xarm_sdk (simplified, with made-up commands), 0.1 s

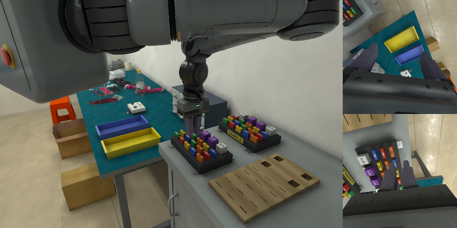R 312 -226 170, 0 0 -100, -91 42 0, 18. L 320 184 415, 0 0 -100, -42 91 0, 94. Base. Camera -226 -577 550, 69 57 -44, 62 -78 -3
right.set_servo_cartesian([312.0, -225.6, 169.9, -179.8, 0.1, -114.9])
right.set_gripper_position(164)
left.set_servo_cartesian([320.2, 184.3, 415.4, -179.9, -0.1, -155.0])
left.set_gripper_position(850)
base.move(0.0, 0.0, 0.0)

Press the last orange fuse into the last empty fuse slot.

right.set_servo_cartesian([298.9, -216.4, 188.9, -180.0, 0.0, -114.9])
left.set_servo_cartesian([320.3, 184.4, 415.3, -179.9, 0.0, -154.9])
base.move(-0.1, 0.1, 0.0)
